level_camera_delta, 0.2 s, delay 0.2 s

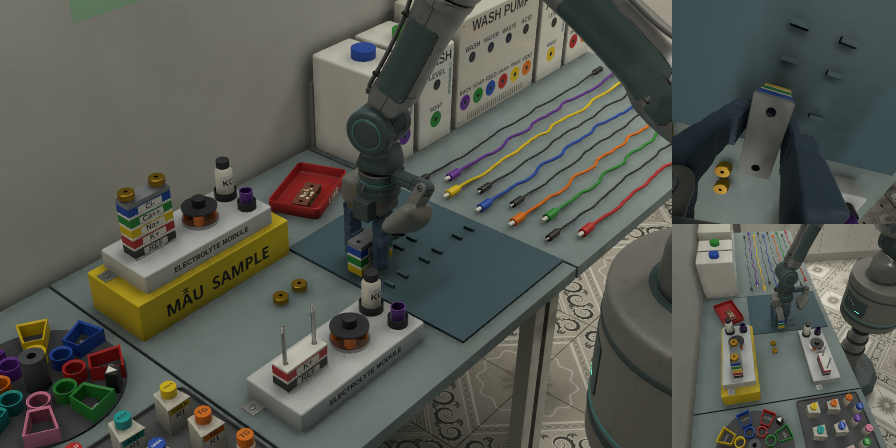R 48 916 1280, 0 100 0, 74 0 -68, 40. Base. Camera 943, -1 55 84, 100 2 0

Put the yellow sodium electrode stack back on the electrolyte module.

R497504503500500500500 B500500500
